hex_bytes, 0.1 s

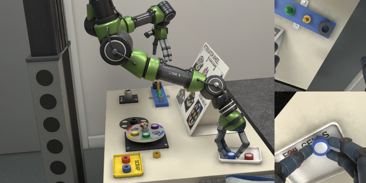R 274 713 1296, 0 100 0, -82 0 58, 21, tips 0 -20 145, 12 19 146, -12 16 146. L 78 557 2031, 0 100 0, -41 0 91, 126, tips 0 75 145, 12 -74 147, -12 -74 147. Base. Camera 743, -2 34 94, 100 7 0

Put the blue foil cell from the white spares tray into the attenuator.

80681A72F7FF80481AF3B800800800800800800800800800800800800800800800000800800800800800800800800800800800800
